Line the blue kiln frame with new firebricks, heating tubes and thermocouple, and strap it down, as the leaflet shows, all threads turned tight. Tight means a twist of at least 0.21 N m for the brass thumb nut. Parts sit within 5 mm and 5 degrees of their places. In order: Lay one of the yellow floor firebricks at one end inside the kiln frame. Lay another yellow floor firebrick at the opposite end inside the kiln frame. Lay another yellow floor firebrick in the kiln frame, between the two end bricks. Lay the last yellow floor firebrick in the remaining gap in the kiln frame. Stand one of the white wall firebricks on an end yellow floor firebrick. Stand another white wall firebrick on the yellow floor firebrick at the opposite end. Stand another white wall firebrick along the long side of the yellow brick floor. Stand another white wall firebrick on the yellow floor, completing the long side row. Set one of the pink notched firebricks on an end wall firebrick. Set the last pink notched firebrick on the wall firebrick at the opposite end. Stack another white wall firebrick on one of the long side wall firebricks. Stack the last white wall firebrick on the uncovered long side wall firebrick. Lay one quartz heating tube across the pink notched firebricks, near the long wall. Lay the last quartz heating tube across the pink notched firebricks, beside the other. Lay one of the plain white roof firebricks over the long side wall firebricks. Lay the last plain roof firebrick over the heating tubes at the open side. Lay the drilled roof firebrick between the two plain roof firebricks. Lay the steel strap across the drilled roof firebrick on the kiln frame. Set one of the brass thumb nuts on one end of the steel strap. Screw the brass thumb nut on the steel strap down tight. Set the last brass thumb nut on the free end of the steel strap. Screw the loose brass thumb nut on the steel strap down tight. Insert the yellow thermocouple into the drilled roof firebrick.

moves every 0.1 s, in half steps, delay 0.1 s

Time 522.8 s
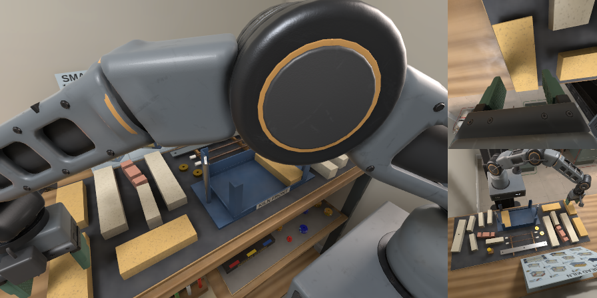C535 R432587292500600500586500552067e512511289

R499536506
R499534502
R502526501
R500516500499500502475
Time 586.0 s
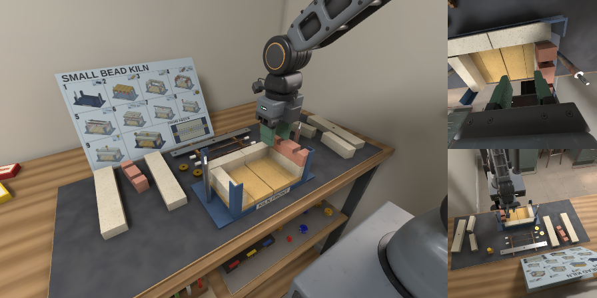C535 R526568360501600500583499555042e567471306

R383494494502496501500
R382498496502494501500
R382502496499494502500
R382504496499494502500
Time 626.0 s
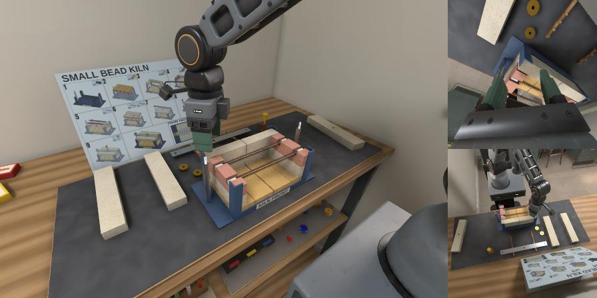C535 R486565353501600500537500593061e549479310

R403536520500562500500
R405546521501562503500
R411558517501558503500
R422568515502552501500
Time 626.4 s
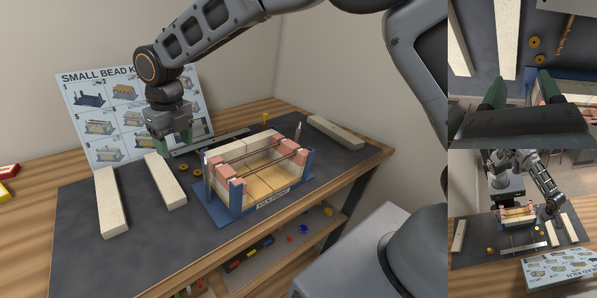C535 R465575357501600500574499567061e532493317

R443568511500538500500
R470556508499520502500
R490536506501508503500
R499516502
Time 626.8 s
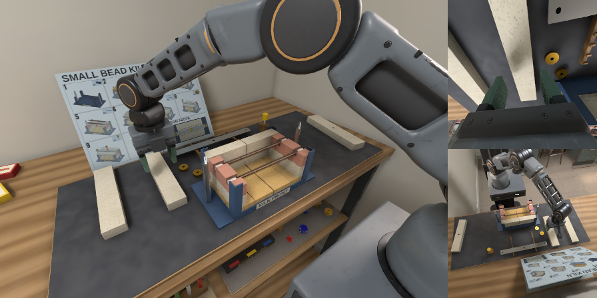C535 R457586358501600500586499552061e524504320

hold
R500500500
hold
R500508500
R500524500
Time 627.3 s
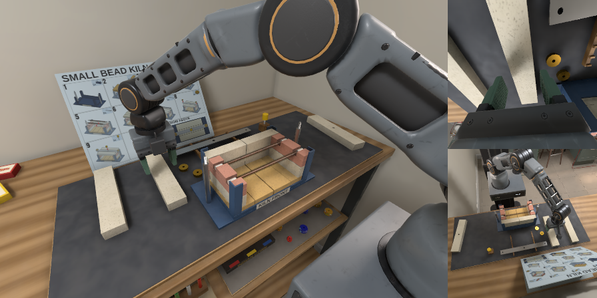C535 R457588358500600500586500552061e524504320

R502534501
R501538503
R500532500
R500522500
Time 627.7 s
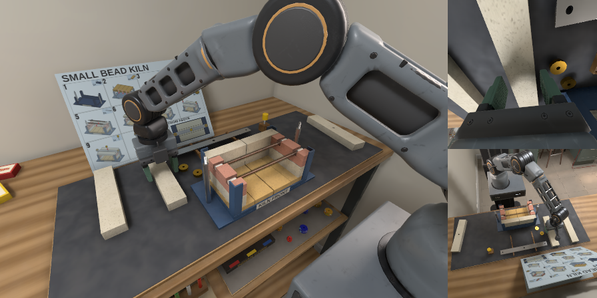C535 R457595358501600500586499552061e523508321

R500510500500500500473
hold
hold
R500500500
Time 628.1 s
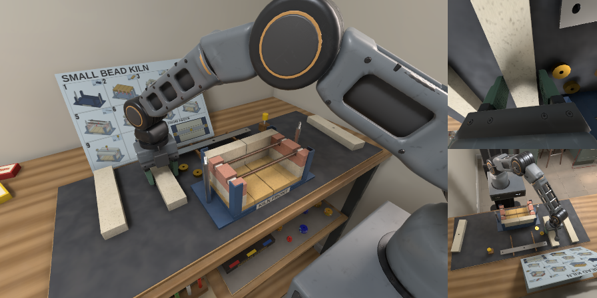C535 R457597358501600500586499552049e522508321

hold
hold
R500490500
R500470500
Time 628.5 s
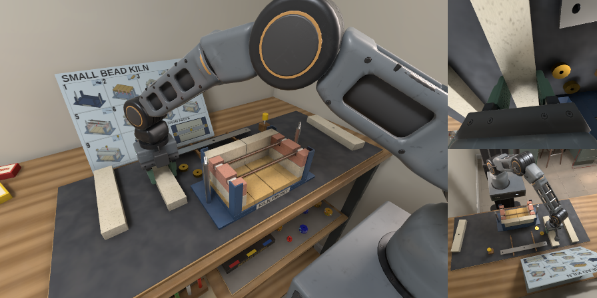C535 R457596358501600500586499552048e522508321

R502440501
R504410500500502500500
R518398501500514500500
R539402504499532502500
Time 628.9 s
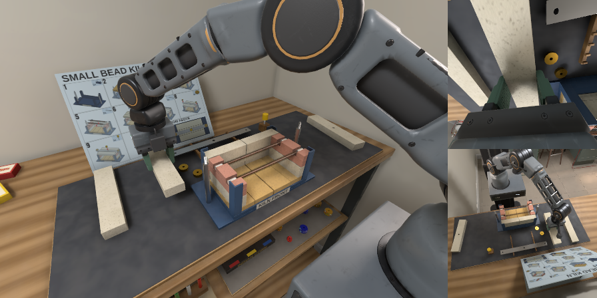C535 R458579358501600500588499548047e527500319

R560414508499546502500
R572426507498556499500
R578438506498562499500
R582448506498564499500
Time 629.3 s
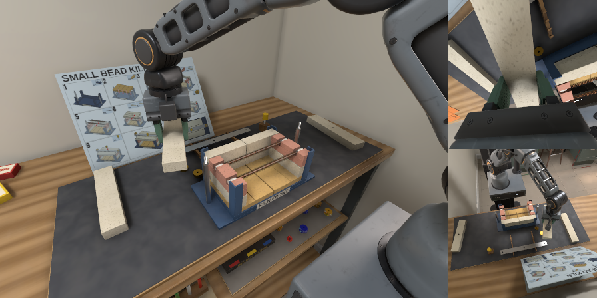C535 R473563360499600499600501509047e540486315

R584456507497564501500
R585462508497566501500
R585470508498568499500
R585478508498568499500
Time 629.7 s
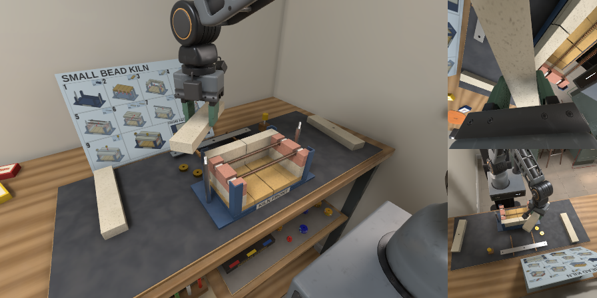C535 R492554361498600498592501460047e554477311

R585490508498568499500
R585502508498568499500
R575522507497558501500
R557546506497544501500
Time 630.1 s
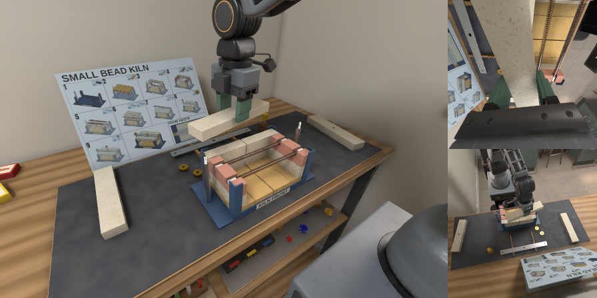C535 R509555363497600498562500422047e564472307

R535556504498528499500
R515550502
R503532499
R500514500
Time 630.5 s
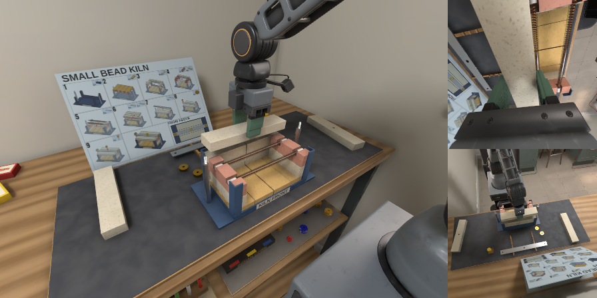C535 R514565363497600497552499415047e564473309

hold
hold
R500508500
R500518500
R501516503
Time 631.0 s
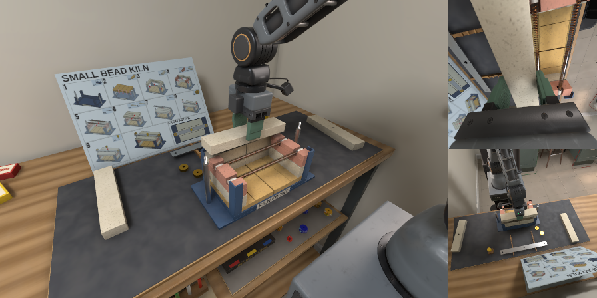C535 R514567363497600498552500415047e563473310

R504508505
R504504505501502498500
R502506501503502495500
R497506501503500495500
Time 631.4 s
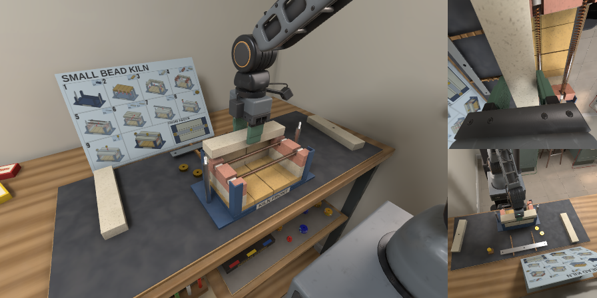C535 R515569364498600498551499414047e562474311

R497504501502500497500
R498504503
R497504505
hold
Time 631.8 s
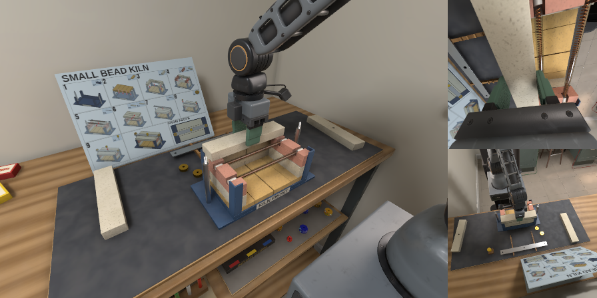C535 R514571364500600499551499414047e561475312

hold
R499500502502500501510
hold
R499500502500500500500
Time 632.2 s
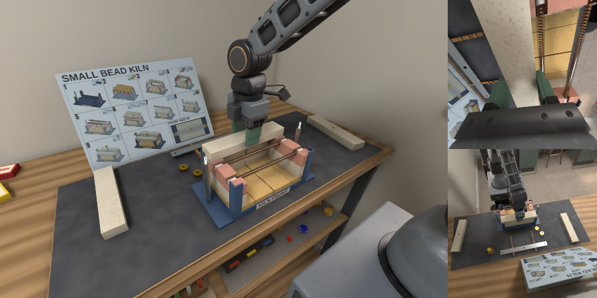C535 R514571365500600500552500414047e561475312

hold
hold
hold
R498496499
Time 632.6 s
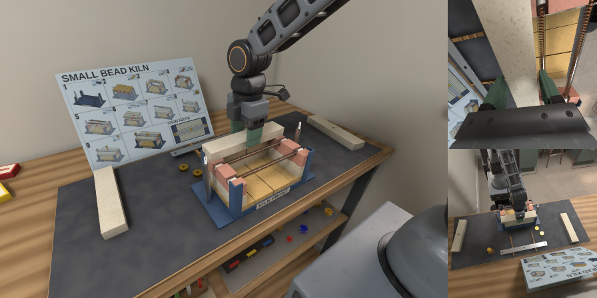C535 R514571365500600500552500414057e561475312

R497480498500498500500
R491460495500494500503
R469442486500482500500
R443436478500470500500
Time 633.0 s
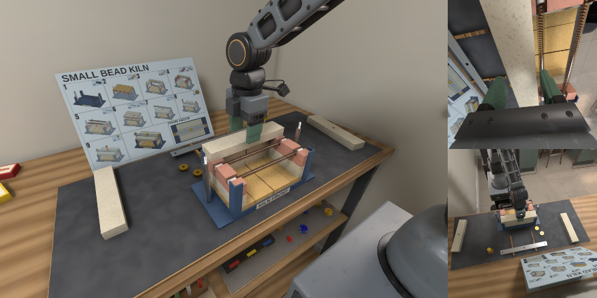C535 R512565364500600500555500416060e562473309

R418454470498458499500
R405476465498448499500
R399494462500444500500
R399506462500446500500
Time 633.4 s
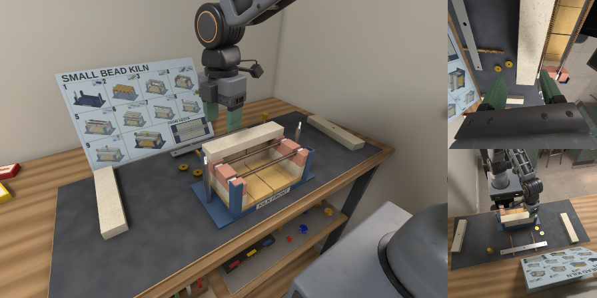C535 R494556357501600500580499440060e554476309

R399516462499446502500
R398524464499446502500
R401530463499446502500
R403534464499446502500
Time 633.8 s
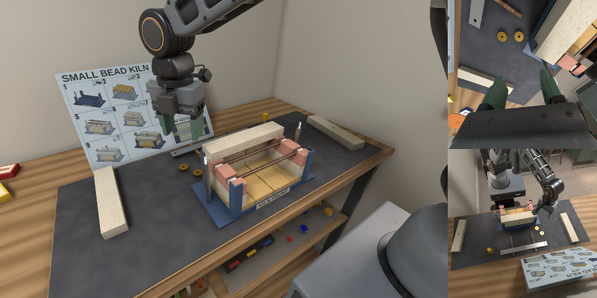C535 R472560349501600500597499477060e539485310

R403538464499446502500
R403542464502448501500
R403548464502448501500
R406554466499450502500
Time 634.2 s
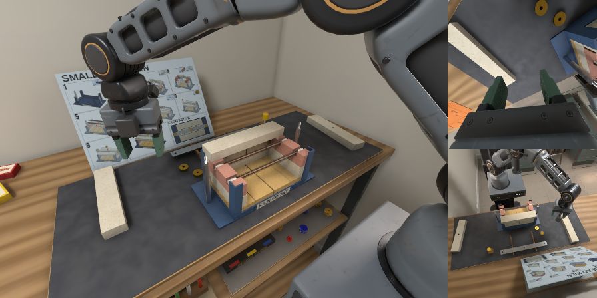C535 R450568341501600500599499517060e524499310

R413558470499454502500
R425560474499458502500
R448554481499472502500
R473542491501486503500
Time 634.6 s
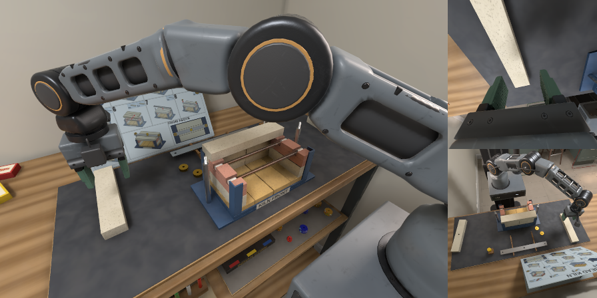C535 R433580335501600500588499548060e511520309

R489520498502494501500
R497506501
hold
hold
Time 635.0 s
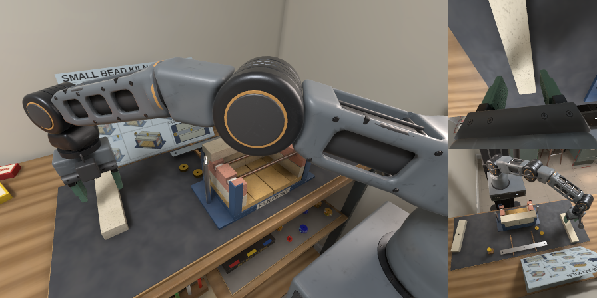C535 R430584334501600500586499552060e510524309

hold
hold
R500520500
R500540500
R500552500
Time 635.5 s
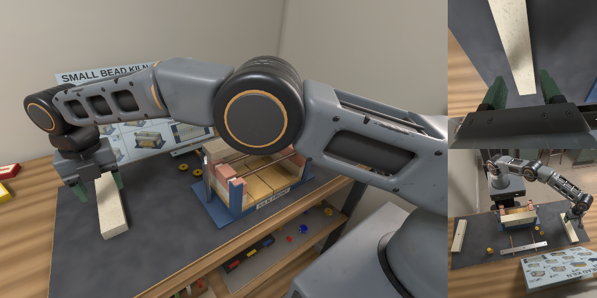C535 R431587334501600500586499552060e510525309

R500548500499500502500
R500534500
R500520500500500500473
R500510500
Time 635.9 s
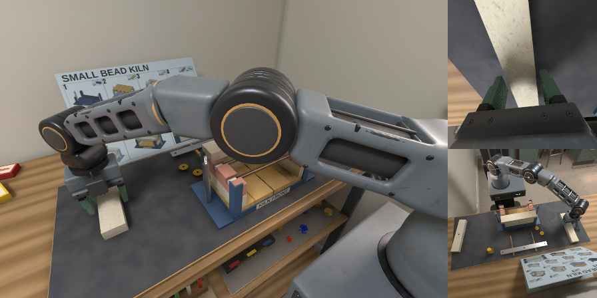C535 R430596334500600500586500552060e509528310

hold
hold
hold
hold
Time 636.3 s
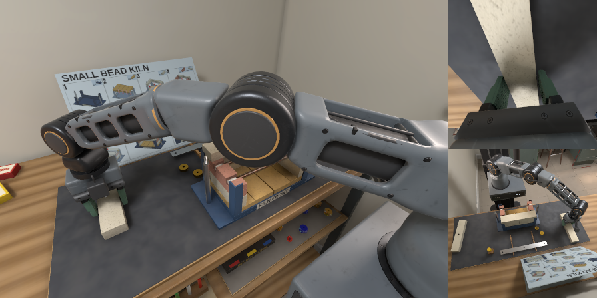C535 R430597334500600500586500552048e509528310

hold
hold
R502496501
R502476501
R503452502500502500500
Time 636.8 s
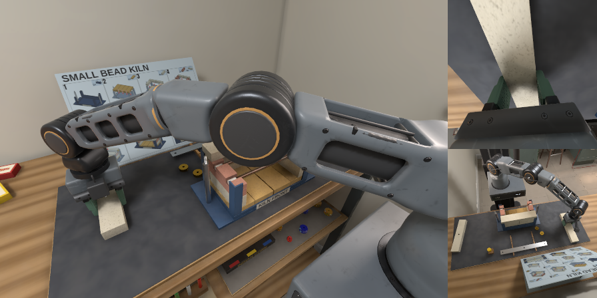C535 R431596334501600500586499552048e509527310

R518422501500510500500
R537402503500520500500
R563400507500530500500
R582414506500540500500
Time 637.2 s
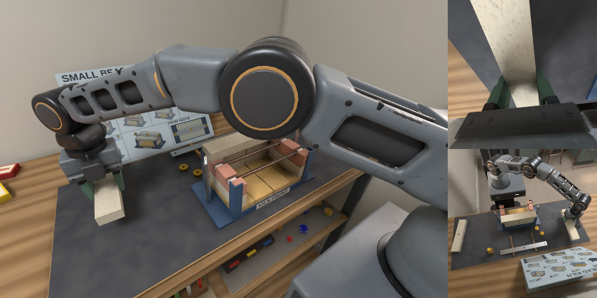C535 R436579335500600500591500542047e517509309

R594428506499548502500
R603438507499552502500
R604448508498552499500
R606456509498554499500
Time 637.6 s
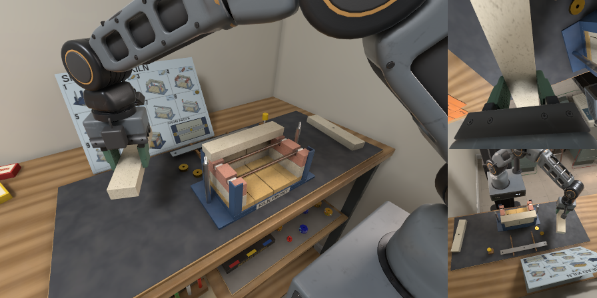C535 R457564336499600499600501507047e535487307

R611462509498556499500
R613466508498556499500
R613472508498558499500
R612478507498558499500
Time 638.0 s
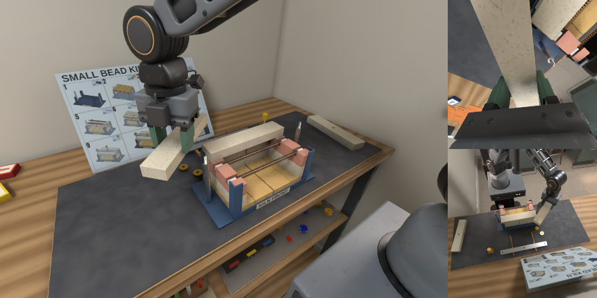C535 R481556338498600498594501466047e555474302

R613484508498558499500
R613492508498556499500
R611502509498556499500
R602512509498552499500
